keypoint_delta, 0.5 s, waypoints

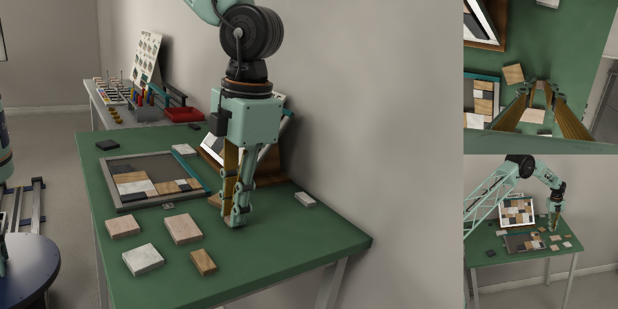R 34 353 555, 0 100 0, 49 0 -87, 24. Base. Camera 384, 3 38 92, 100 -8 0

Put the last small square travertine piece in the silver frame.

R467467525503500496499500504 B500500500
